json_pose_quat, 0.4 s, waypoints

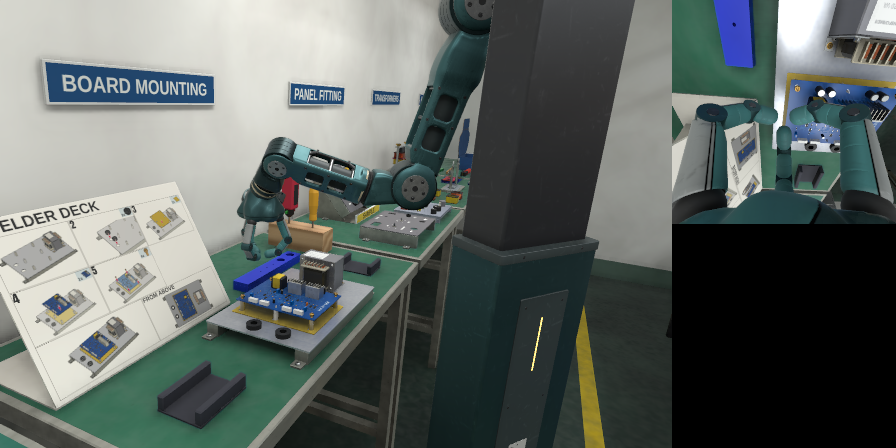R 301 321 911, 0 0 -100, -98 -21 0, 16, tips 0 -17 137, 14 8 136, -14 8 136. Base. Camera -623 646 1270, 84 -47 -27, -47 -88 6
{"arm": {"position": [0.301, 0.321, 0.911], "rotation": [0.001, -0.779, 0.627, 0.000], "gripper": 0.016, "thumb": [0.000, -0.017, 0.137], "index": [0.014, 0.008, 0.136], "middle": [-0.014, 0.008, 0.136]}, "base": [0.000, 0.000, 0.000]}

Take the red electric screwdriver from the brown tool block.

{"arm": {"position": [0.301, 0.324, 0.913], "rotation": [0.000, -0.779, 0.627, 0.000]}}
